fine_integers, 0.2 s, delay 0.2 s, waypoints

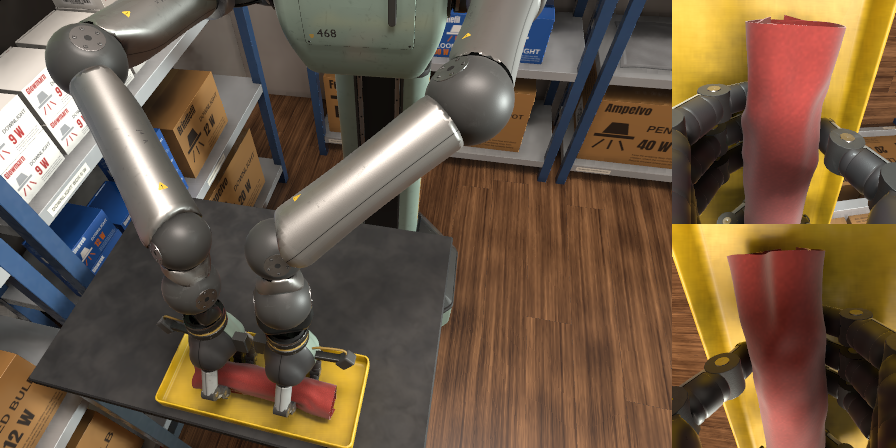R 664 -127 40, 18 3 -98, -98 2 -18, 32, tips 0 -25 144, 23 23 146, 0 25 146, -23 25 146. L 665 -12 44, 19 -3 -98, 98 -2 19, 35, tips 0 26 145, 23 -22 146, 0 -26 147, -23 -26 147. Base. Camera 877 170 796, -58 -20 -79, -23 97 -8
66437,-12750,4012,-20953,21241,-1593,3171,0,-2464,14407,2303,2344,14619,0,2478,14639,-2303,2519,14642,66522,-1189,4416,21366,20798,1769,3451,0,2603,14460,2303,-2219,14598,0,-2618,14661,-2303,-2643,14689,0,0,0

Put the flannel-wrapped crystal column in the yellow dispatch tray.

65394,-12692,2430,-20972,21276,-1557,1618,0,-2118,14288,2303,2318,14571,0,2160,14568,-2303,2202,14573,65512,-1177,2767,21358,20838,1682,1998,0,2021,14317,2303,-2149,14581,0,-2234,14577,-2303,-2227,14586,16,-15,-3
